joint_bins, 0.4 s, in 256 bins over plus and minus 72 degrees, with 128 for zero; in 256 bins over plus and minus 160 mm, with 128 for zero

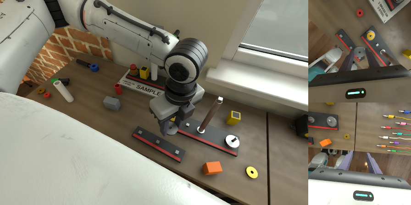R joints 100 78 -89 135 -81 96 -123, 310 -300 168, 0 0 -100, 0 -100 0, 53. L joints 97 29 -101 122 91 -81 152, 339 81 98, -1 1 -100, 87 -49 -1, 46. Torso joints 313. Base. Head 28 54. Camera 135 34 512, 52 28 -81, 47 -88 0

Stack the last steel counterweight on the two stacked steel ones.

128 128 128 128 128 128 128 105 127 92 134 94 135 125 129 73 128 128 128 128 128 128
